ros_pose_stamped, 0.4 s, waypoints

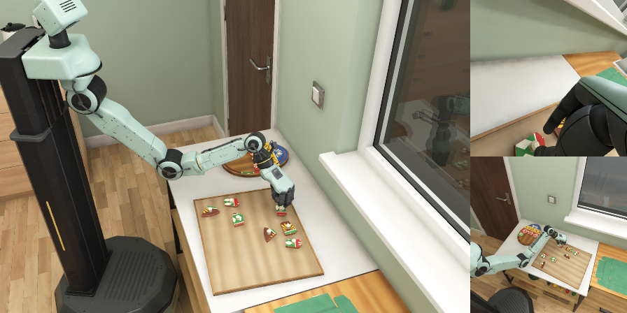R 777 -26 816, 0 0 -100, 78 -63 0, 10, tips 19 36 148, 21 77 150, 8 53 89, -13 49 79. Base. Camera 762 -1345 2025, -10 79 -60, 99 11 -2
pose: {position: {x: 0.7771, y: -0.0258, z: 0.8165}, orientation: {x: -0.903, y: -0.430, z: -0.001, w: 0.002}}
gripper: {position: 0.0099}
thumb: {thumb_x: 0.0192, thumb_y: 0.0357, thumb_z: 0.1483}
index: {index_x: 0.0205, index_y: 0.0768, index_z: 0.1503}
middle: {middle_x: 0.0084, middle_y: 0.0526, middle_z: 0.0893}
ring: {ring_x: -0.0134, ring_y: 0.0486, ring_z: 0.0792}
base: {forward: 0.0000, left: 0.0000, turn_left: 0.000}

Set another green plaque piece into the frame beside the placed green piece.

pose: {position: {x: 0.7769, y: -0.0241, z: 0.7893}, orientation: {x: -0.903, y: -0.430, z: -0.002, w: 0.000}}
gripper: {position: 0.0092}
thumb: {thumb_x: 0.0192, thumb_y: 0.0355, thumb_z: 0.1484}
index: {index_x: 0.0204, index_y: 0.0757, index_z: 0.1503}
middle: {middle_x: 0.0083, middle_y: 0.0527, middle_z: 0.0895}
ring: {ring_x: -0.0133, ring_y: 0.0487, ring_z: 0.0790}
